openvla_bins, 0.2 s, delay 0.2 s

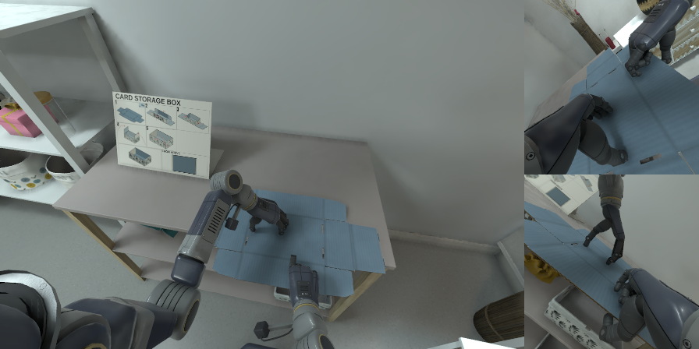R 90 302 647, 2 33 94, 3 -94 33, 28, tips 16 17 106, 16 77 108, 6 44 74, -10 40 66, -22 39 59. L 16 182 725, 0 69 73, -100 -6 6, 76, tips 15 -2 124, 20 -92 125, 3 -92 125, -13 -92 121, -28 -94 107. Base. Camera 1463, 0 -70 -72

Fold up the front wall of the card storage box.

129 128 128 128 128 128 74 128 128 128 129 129 128 128 128 128 128 128 128 128 128 128 128 128 128 128 128 128 197 128 128 128 128 128 129 128 128 129 128 128 128 128 128 128 128 128 128
